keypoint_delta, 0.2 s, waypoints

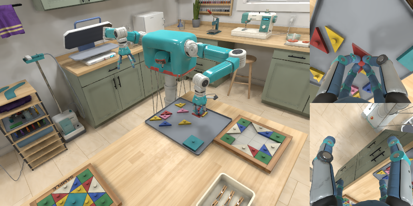R -246 469 1214, 0 100 0, 72 0 -69, 126, tips 0 -73 123, 72 0 123, 0 72 123, -72 0 123. L 201 681 871, -1 100 0, 60 1 -80, 11, tips 0 12 122, 12 0 122, 0 -12 122, -12 0 123. Base. Camera 766, -5 56 83, 100 10 0

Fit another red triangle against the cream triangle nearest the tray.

R500500500 L538500468493500507506501490t500496498i495500498m500507497r507500497
